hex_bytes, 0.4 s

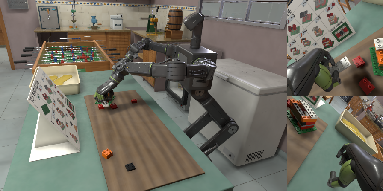R -148 493 1392, -1 100 1, -96 0 -29, 27, tips 16 18 106, 17 76 108, 6 43 74, -10 40 66, -21 39 60. L -198 506 987, 0 100 1, 92 0 39, 7, tips 18 -31 106, 18 -62 108, 7 -44 65, -9 -40 58, -21 -39 53. Base. Camera 581, 2 42 91, 100 -4 0

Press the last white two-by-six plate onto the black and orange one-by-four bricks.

7FA801802800800800B77800800800800800800800800800800800800800800800C1896E6537F27F2BA0FFF8008008008008008008007F37F87F67EC7F1800800800800800800
